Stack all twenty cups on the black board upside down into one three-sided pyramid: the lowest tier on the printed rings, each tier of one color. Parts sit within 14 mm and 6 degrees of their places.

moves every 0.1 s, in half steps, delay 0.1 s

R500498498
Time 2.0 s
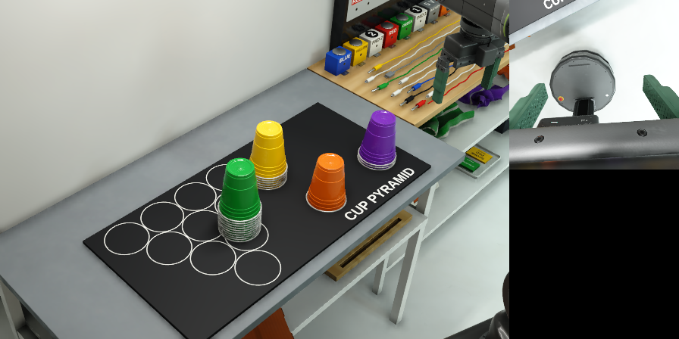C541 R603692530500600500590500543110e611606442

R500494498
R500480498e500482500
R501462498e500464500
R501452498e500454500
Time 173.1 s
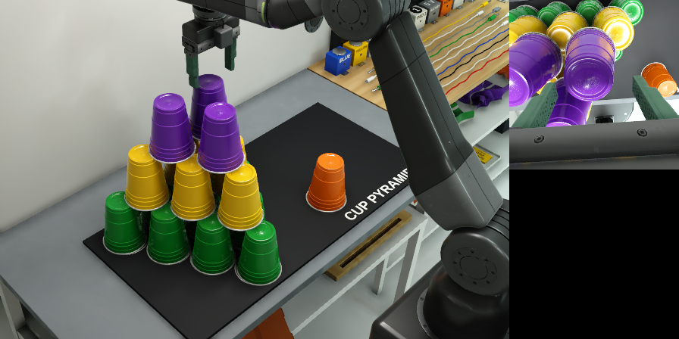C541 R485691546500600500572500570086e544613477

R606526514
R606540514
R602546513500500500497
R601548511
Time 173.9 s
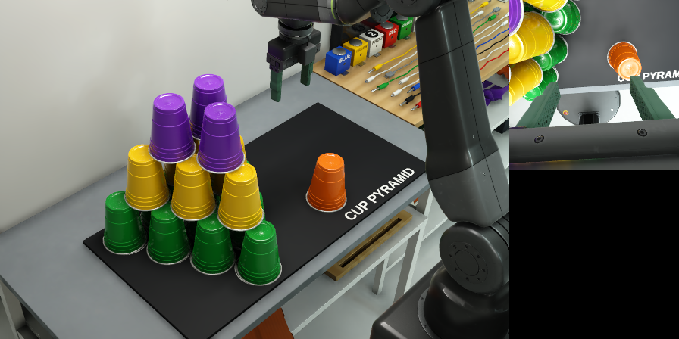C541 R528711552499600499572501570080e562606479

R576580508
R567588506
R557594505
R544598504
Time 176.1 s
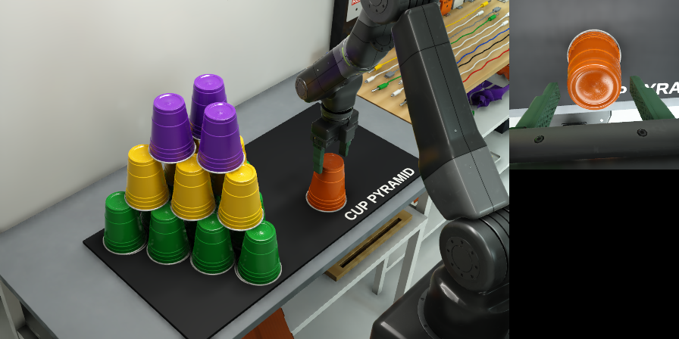C541 R547762555501600500572500570077e556625504

R501524498500500502497
hold
R501498498500500500497
hold
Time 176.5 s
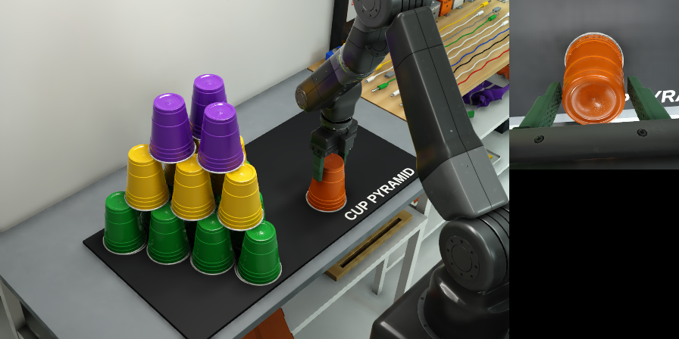C541 R547764555500600500572500570072e555627506

R500500498500500500497
hold
R500500498500500500497
hold
R500498498500500500497
R501498498500500500497
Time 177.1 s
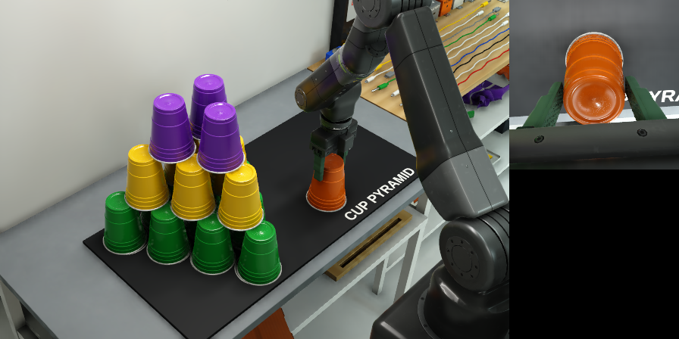C541 R547764555500600499572500570068e555627506

R501498498502500500497
R501496498502500500497
R500478498500500500497
R500454498500500500497
R500428498500500500497
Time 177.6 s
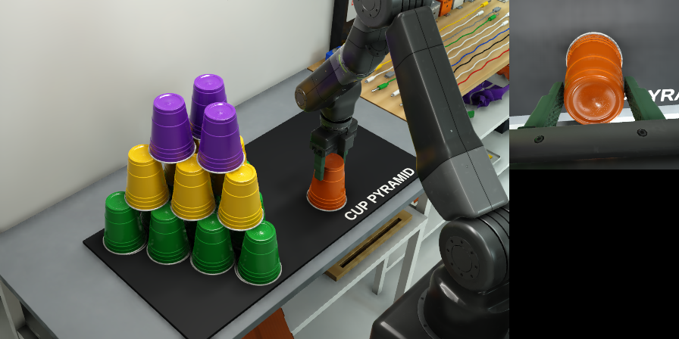C541 R547759555500600500572500570067e556624503

R501410498
R500396498500500500497
R500390498
R500388498500500500497
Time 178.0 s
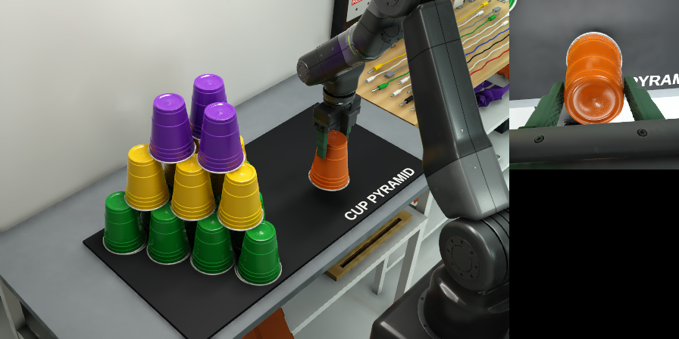C541 R547741555500600500572500570066e563613492

R500388498
R493388496
R484388494500500500497
R471392489
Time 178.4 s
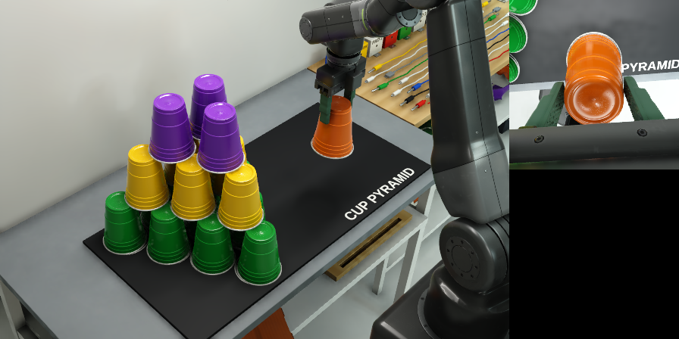C541 R546717554500600500572500570066e568604480

R459396485
R448402482
R439410478
R430418474
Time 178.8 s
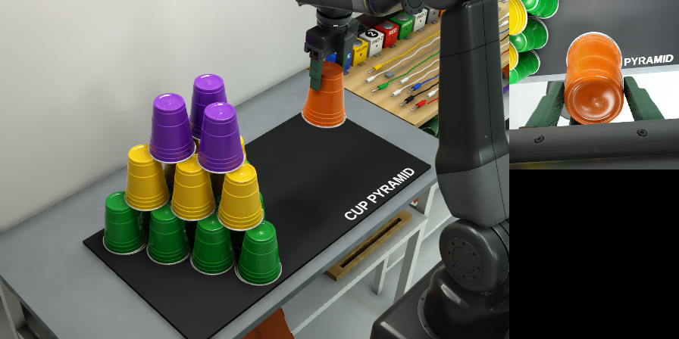C541 R536695551500600500572500570066e569601471

R424424473
R417430473
R414436469
R410442468
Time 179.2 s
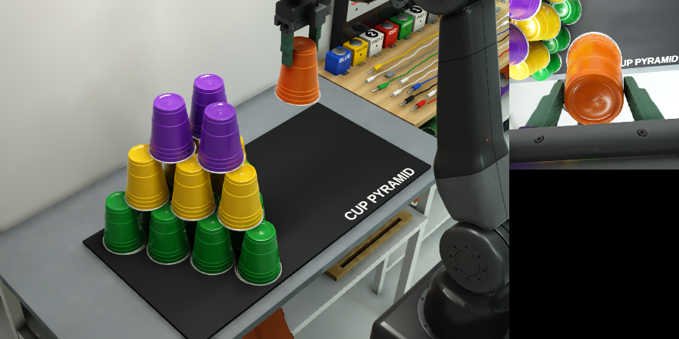C541 R517678545501600500572499570066e564601468

R408446469
R406450467
R403454466
R401462466
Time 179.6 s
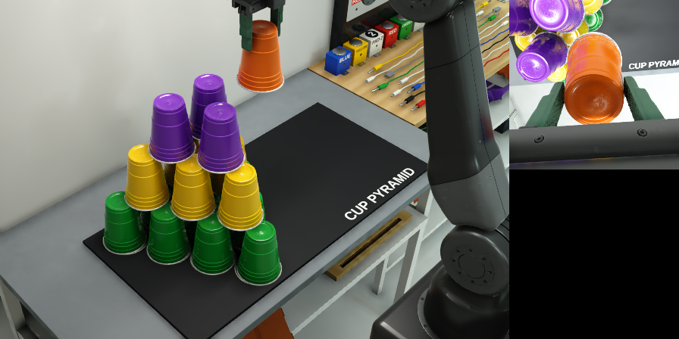C541 R499668539501600500572499570066e555604467

R401474466
R410498468
R426520475
R455534484
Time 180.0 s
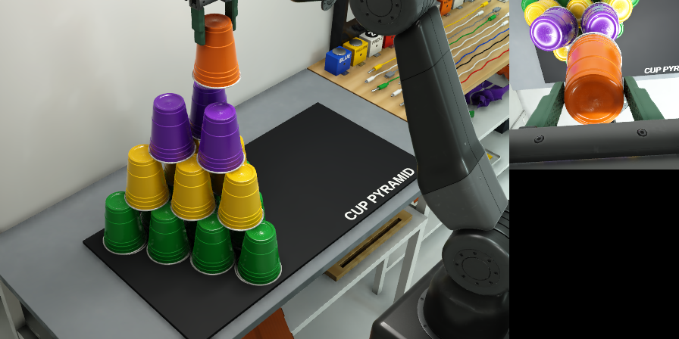C541 R478665532501600500572499570066e544609468

R482536492
R499524496
hold
hold
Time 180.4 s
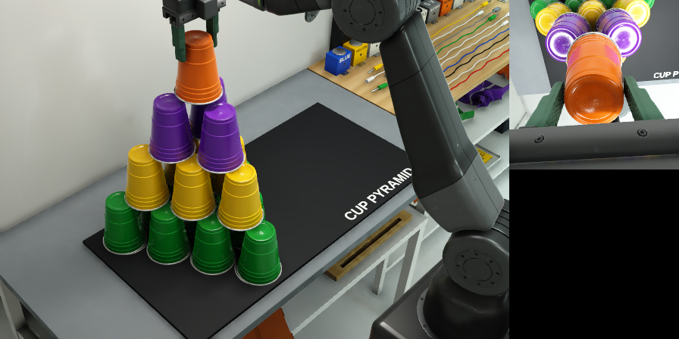C541 R474671530500600500572500570066e542610468

hold
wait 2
R504498501
hold
hold
